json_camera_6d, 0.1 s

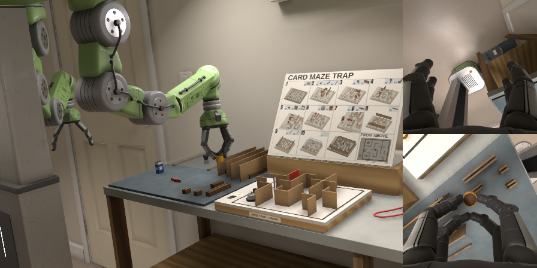R 56 68 1539, 13 99 2, -97 13 -19, 20, tips 18 -17 147, 18 19 147, -18 6 143, -18 -5 143. L -521 42 1873, 10 98 18, 97 -14 21, 126, tips 18 74 147, 18 -74 147, -18 -74 147, -18 74 147. Base. Camera 462, -10 -98 -18
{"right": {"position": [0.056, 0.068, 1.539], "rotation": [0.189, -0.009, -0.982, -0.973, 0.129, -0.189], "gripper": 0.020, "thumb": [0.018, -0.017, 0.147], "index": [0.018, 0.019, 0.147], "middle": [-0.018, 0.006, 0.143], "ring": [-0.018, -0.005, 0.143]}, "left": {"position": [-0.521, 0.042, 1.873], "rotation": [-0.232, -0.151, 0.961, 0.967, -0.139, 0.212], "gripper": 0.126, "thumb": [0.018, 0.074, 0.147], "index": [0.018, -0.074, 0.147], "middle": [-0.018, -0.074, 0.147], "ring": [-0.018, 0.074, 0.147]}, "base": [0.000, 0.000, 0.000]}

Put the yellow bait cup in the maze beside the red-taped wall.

{"right": {"position": [0.114, 0.069, 1.503], "rotation": [0.129, -0.010, -0.992, -0.984, 0.122, -0.129], "gripper": 0.005, "thumb": [0.018, -0.002, 0.140], "index": [0.018, -0.005, 0.137], "middle": [-0.018, -0.003, 0.138], "ring": [-0.018, 0.004, 0.139]}, "left": {"position": [-0.521, 0.042, 1.873], "rotation": [-0.232, -0.153, 0.961, 0.967, -0.138, 0.212], "gripper": 0.126, "thumb": [0.018, 0.074, 0.147], "index": [0.018, -0.074, 0.147], "middle": [-0.018, -0.074, 0.147], "ring": [-0.018, 0.074, 0.147]}, "base": [0.000, 0.000, 0.000]}
